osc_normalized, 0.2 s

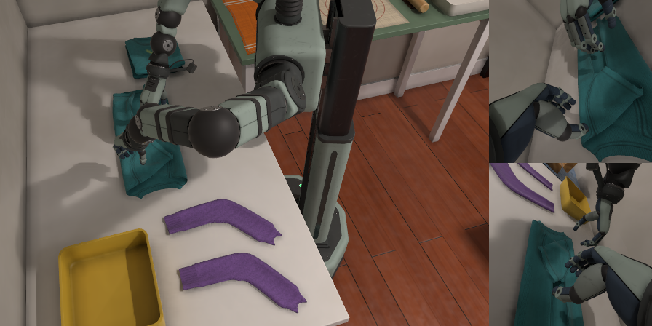R 405 74 102, 1 0 -100, 36 93 0, 39, tips 13 13 105, 17 65 105, 3 65 105, -10 66 102. L 445 222 91, -2 1 -100, -78 62 2, 39, tips 13 -14 104, 17 -65 105, 3 -66 106, -11 -66 102. Base. Camera 128 1001 1001, 2 -64 -76, -100 -3 0

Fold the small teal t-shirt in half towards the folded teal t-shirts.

[-0.096, 0.205, -0.020, -0.003, 0.000, 0.196, 0.02, 0.000, 0.000, 0.000, 0.000, 0.000, 0.000, 0.000, 0.000, 0.000, 0.000, 0.000, 0.000, 0.020, 0.068, -0.013, -0.016, -0.010, -0.171, 0.03, 0.000, 0.000, 0.000, 0.000, 0.000, 0.000, 0.000, 0.000, 0.000, 0.000, 0.000, 0.000, 0.000, 0.000, 0.000]
